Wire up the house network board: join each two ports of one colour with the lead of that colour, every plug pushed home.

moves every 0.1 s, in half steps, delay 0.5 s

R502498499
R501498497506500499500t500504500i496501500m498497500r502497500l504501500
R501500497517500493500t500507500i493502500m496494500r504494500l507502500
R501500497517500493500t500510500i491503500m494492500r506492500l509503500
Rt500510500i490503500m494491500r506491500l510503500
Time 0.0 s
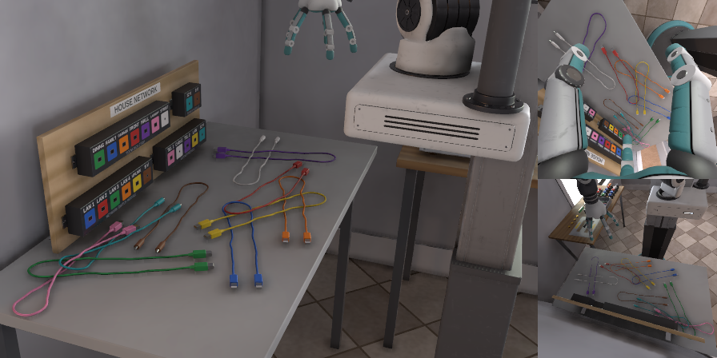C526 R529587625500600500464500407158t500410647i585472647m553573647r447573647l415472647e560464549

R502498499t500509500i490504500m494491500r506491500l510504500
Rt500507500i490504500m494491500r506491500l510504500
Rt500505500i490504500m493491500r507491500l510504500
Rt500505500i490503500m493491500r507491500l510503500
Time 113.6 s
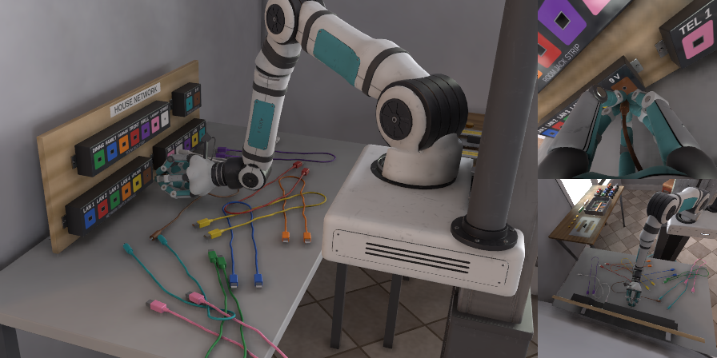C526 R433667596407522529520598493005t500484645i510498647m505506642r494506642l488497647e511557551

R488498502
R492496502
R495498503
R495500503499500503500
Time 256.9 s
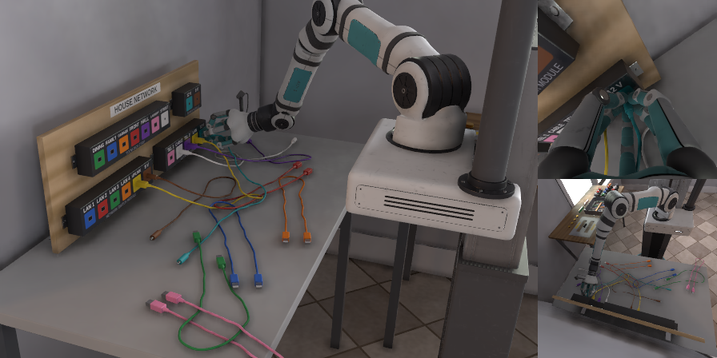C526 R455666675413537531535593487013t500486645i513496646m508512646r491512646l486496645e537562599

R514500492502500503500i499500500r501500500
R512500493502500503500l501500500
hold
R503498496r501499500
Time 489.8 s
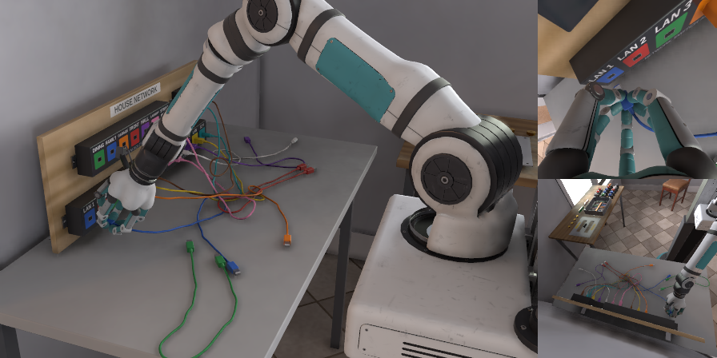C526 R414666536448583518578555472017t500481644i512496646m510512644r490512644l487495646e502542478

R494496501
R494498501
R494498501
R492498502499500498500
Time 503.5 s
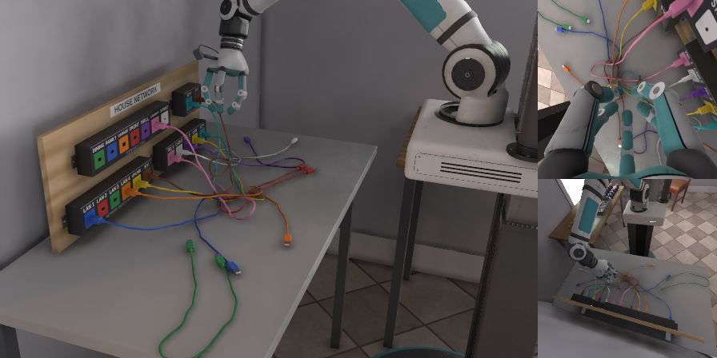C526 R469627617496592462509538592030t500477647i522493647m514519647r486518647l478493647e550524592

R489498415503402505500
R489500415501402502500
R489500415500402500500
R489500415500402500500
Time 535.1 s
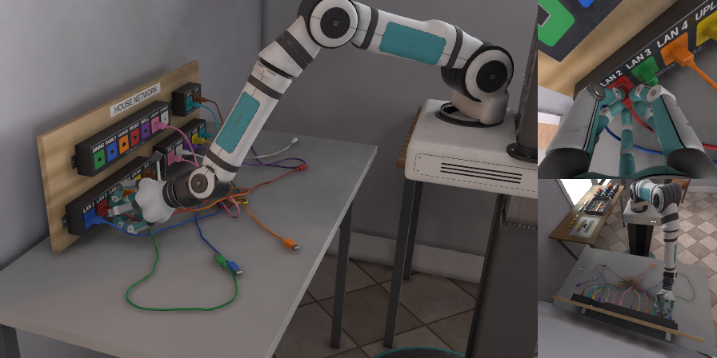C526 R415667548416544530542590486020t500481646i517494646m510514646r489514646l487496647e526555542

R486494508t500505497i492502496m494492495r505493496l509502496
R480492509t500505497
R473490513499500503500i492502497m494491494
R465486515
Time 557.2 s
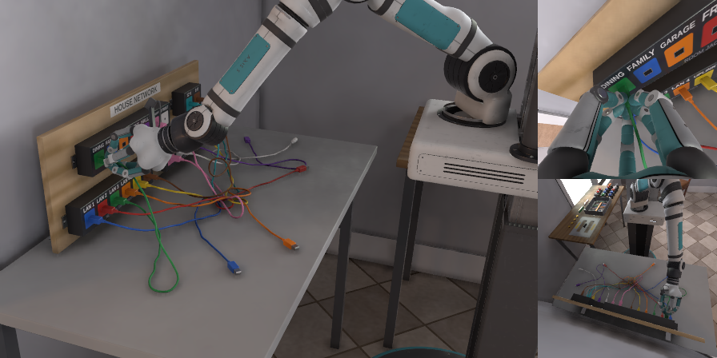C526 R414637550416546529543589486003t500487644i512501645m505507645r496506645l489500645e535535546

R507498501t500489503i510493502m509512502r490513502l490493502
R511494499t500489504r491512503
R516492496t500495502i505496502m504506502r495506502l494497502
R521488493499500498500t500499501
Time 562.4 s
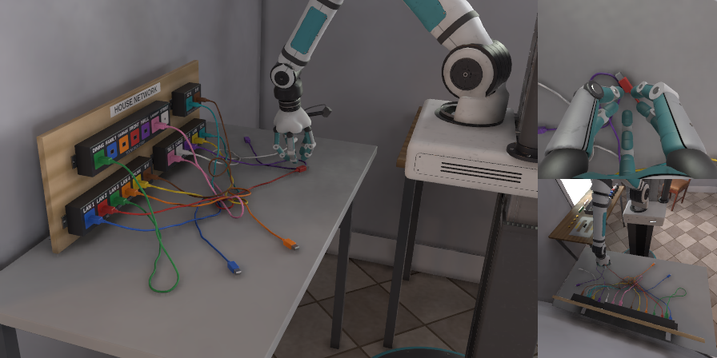C526 R520668644516598514427521435030t500477646i521493647m513519647r486519647l478493646e556523600

R517532509497500504500
R511526508497500504500
R506520503497500504500
R503510501
R502504499
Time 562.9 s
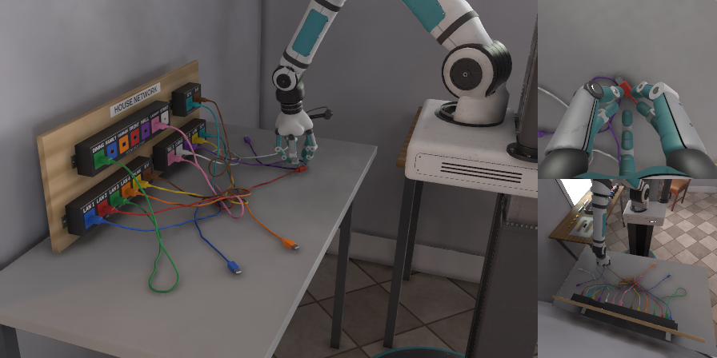C526 R522672645516598514426521435030t500477646i521493647m513519647r486519647l478493646e556526603

Rt500500501
hold
R500502500
hold
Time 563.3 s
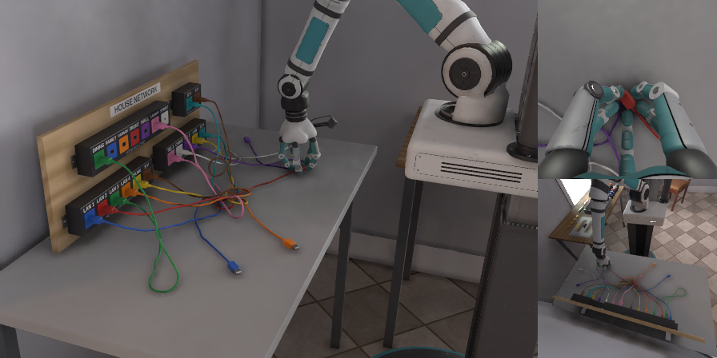C526 R524678647513598512426518435030t500477646i521493647m513519647r486519647l478493646e555528606

Ri499501500m499498500r501499500l501500500
R500504496i495502500m497496500r503496500l504501500
R497504495m497495500
Ri495502500m497495500r503496500l504501500
R501504497i495502500m499499499r503496500l504502500
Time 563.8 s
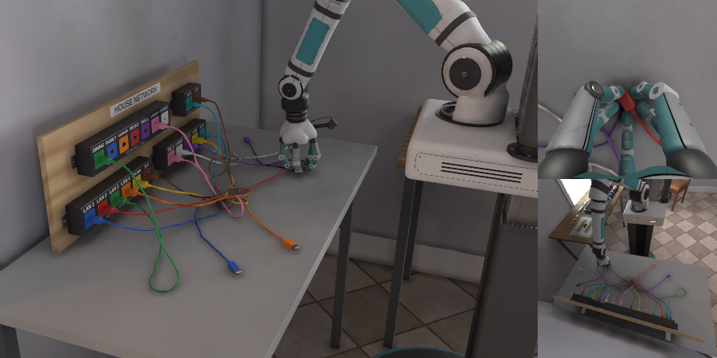C526 R524678647513598512426518435031t500477647i521493647m513519647r486519647l478493646e555528606

Rt500503499i495502500r502498500l504502500
Ri494502499r500500499l504502500
Ri499500499l505501500
Rl505501500
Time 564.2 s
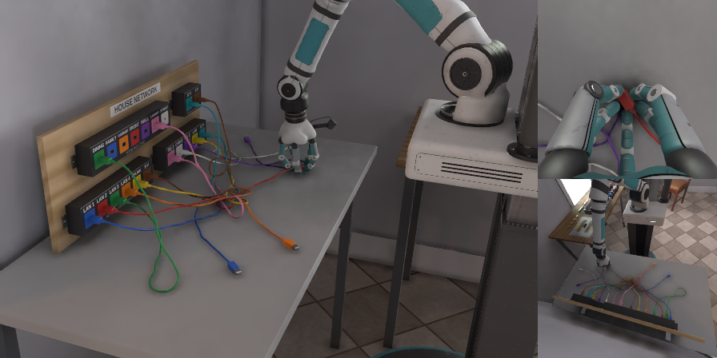C526 R523678646514598512426518435027t500475648i517494647m512516647r488516647l482494646e555528605

R501496497503500496500t500512495i486504492m493490494r509488493l511503493
R500488496507500492500t500521489i473508482m485479484r517478484l523507483
R497476495509500488500t500524486i468510476m482475479r519474478l529509476
R496468493513500486500t500515491i473509481m486481485r515480484l523507482
R494468494512500489500t500516491
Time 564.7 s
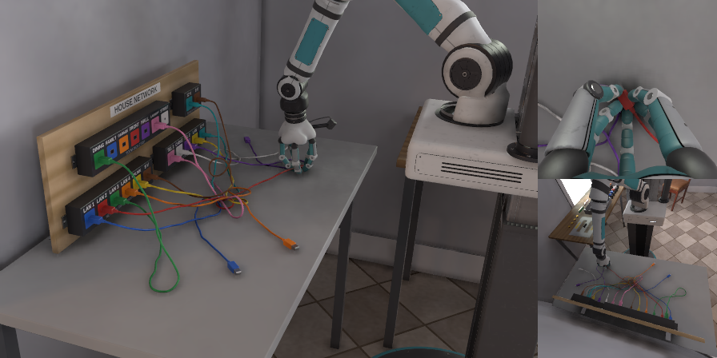C526 R523678646514598512426518435027t500474648i515496647m511516647r488516647l485496647e555528605

R495476496509500491500
R499486498l523508483
hold
hold
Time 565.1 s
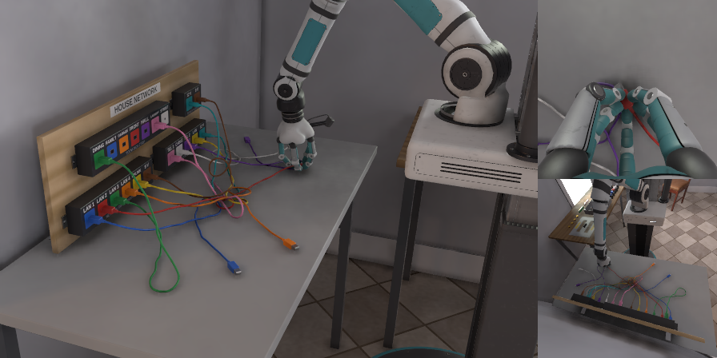C526 R523674646520596517428527436017t500481645i513495647m509512645r491512645l487496646e553527601

hold
hold
hold
R502500499
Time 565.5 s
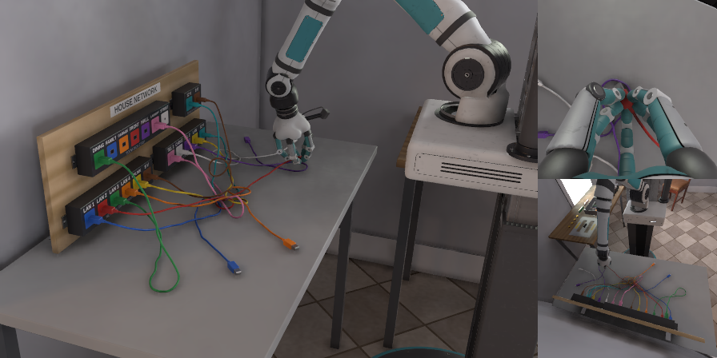C526 R522670645526594523429534438017t500480646i513495647m509512645r491512645l487496646e552526599

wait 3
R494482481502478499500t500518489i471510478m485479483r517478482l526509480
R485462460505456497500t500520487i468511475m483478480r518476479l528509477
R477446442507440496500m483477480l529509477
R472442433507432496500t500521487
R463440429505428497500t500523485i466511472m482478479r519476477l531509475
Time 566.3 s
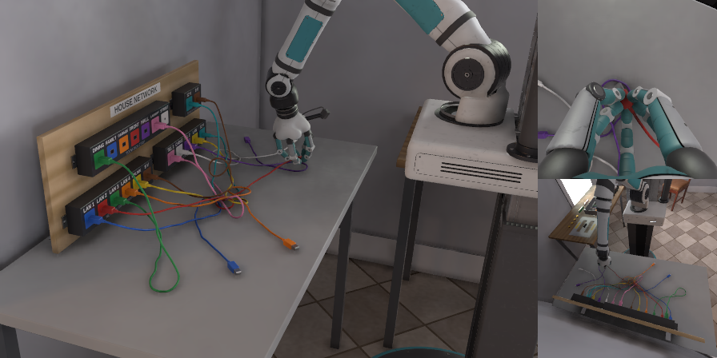C526 R522671645526594522429534438017t500480646i513495647m509512645r491512645l487496646e552526599

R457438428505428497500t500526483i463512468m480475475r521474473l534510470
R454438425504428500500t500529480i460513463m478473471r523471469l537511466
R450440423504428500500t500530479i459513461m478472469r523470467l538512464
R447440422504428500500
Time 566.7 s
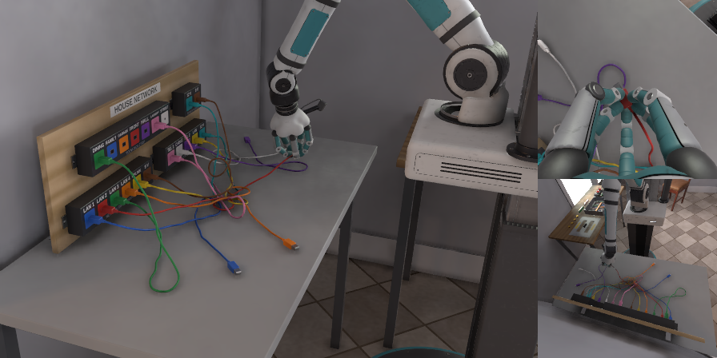C526 R517660634516592536461539416016t500480646i513496647m509510644r491510644l487496646e556517587

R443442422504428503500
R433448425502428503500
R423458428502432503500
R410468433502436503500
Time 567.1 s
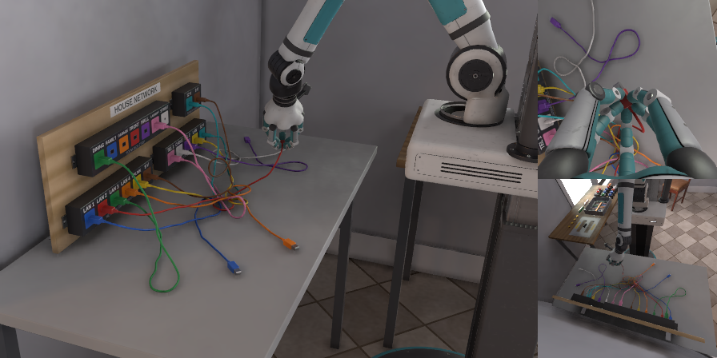C526 R506647617495590543511543410015t500480646i513496646m509510643r491509644l488496645e565507574

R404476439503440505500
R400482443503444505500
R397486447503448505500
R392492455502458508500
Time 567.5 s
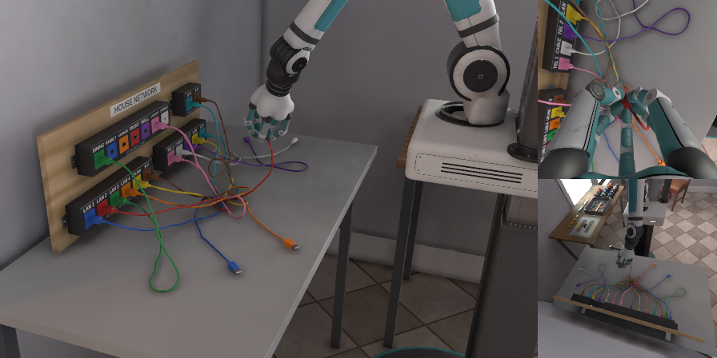C526 R490636600472589536554546430015t500480646i513496646m509510643r491509644l488497645e572502566

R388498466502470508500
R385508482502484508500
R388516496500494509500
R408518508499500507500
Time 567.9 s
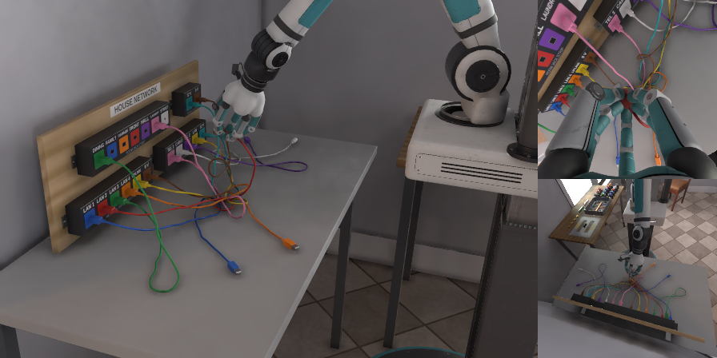C526 R468632586456587523577549460015t500480646i513496646m509510643r491509644l488497645e566505564

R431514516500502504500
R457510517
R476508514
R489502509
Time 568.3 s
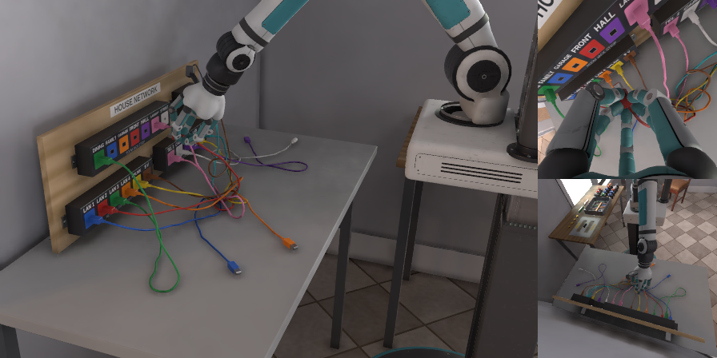C526 R442634581449584518580554473015t500480646i513496646m509510643r491509644l488497645e552514564

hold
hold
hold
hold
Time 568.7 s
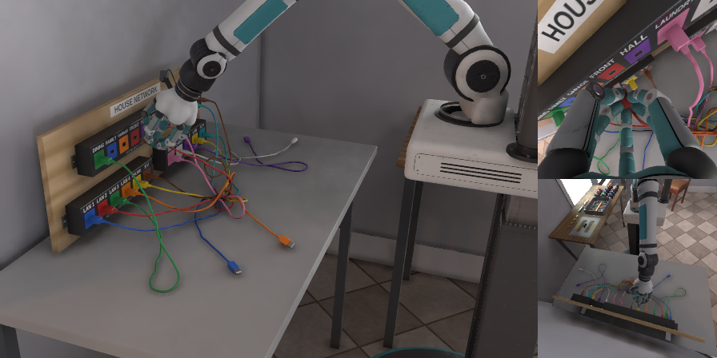C526 R431637583448583518579555473015t500480646i513496646m509510643r491509644l488497645e544522565

hold
hold
R502498503
hold
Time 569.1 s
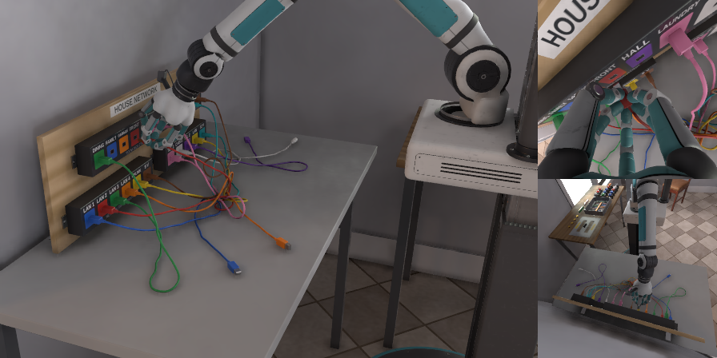C526 R430637584447583518578556473015t500480646i513496646m509510643r491509644l488497645e544522565

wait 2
R497496504500502500500
R492494507499504498500
R490494508
R491496505
R496496505
R497498504
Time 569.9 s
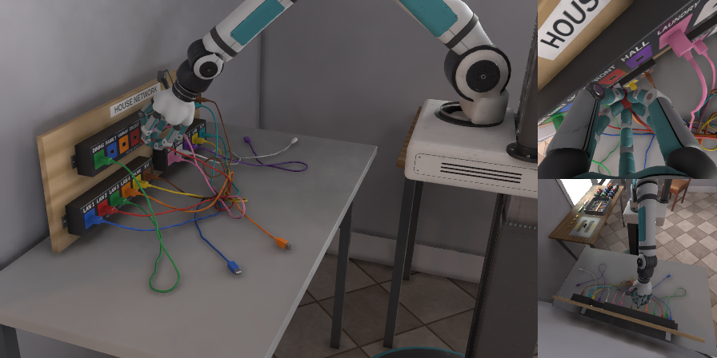C526 R430637584448583519578556473015t500480646i513496646m509510643r491509644l488497645e544522566

R494496506499500498500
R490496506498500497500
R490496506498500497500
R488496507498500497500
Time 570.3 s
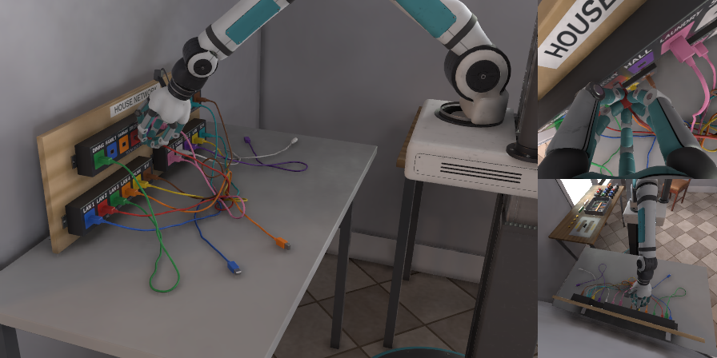C526 R428636585449584519579555471015t500480646i513496646m509510643r491509644l488497645e542524566

R488496507498500497500
R492496507
R492498507500500500500
hold
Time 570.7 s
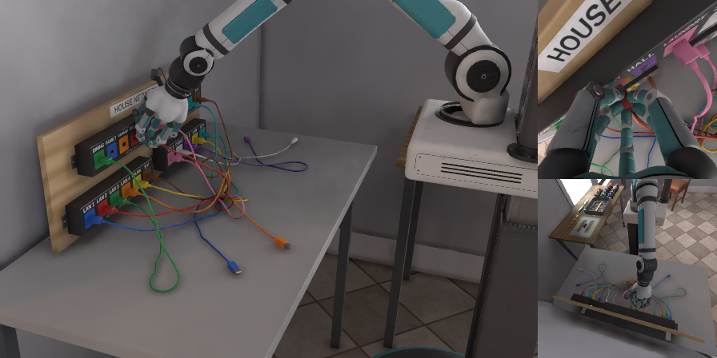C526 R427636585450585518580553471015t500480646i513496646m509510643r491510644l488497645e541525566

hold
R497498504t500527482i463512466m479474473r521472472l534510469
R503498501t500516491i478506483m488486488r512485487l519505485
R505500502502500508500t500502499i500499497m500502500r500502500l499499498
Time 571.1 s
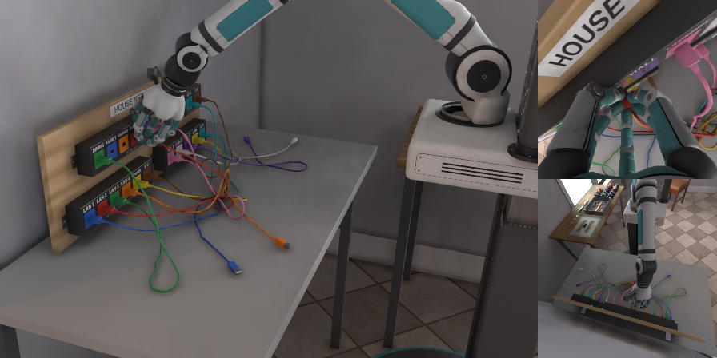C526 R426636586453586517581550470015t500480646i513496646m509510644r492510644l488497645e540526567

R505500502505502513500t500497501i509497500m504509503r495509503l491496501
R505500502507502517500i510497500m505510503r495510503l490496501
R505500502507500517500t500497501i510496501m505510503r495510503l490496502
R507500501506498515500i504498501m502504501r497505501l496498501
R507500501504500511500m500500501r499500500
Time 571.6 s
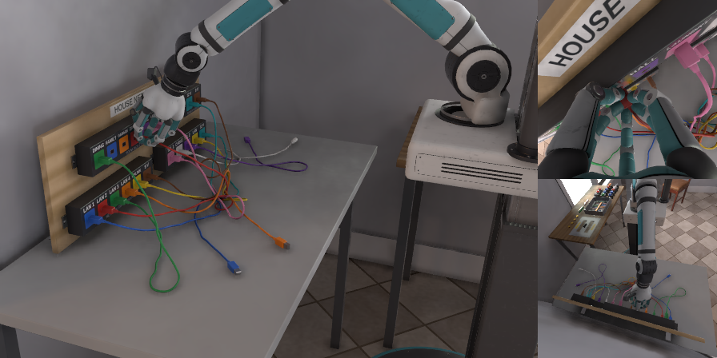C526 R426636586452586518581551471016t500480646i513496646m509510644r491510644l487497645e541525567

R506500499503500510500i499501500m499498500r501498500l501500500
R504498500503500510500
R504498500504500511500r501499500
R505500502504500511500i499500500
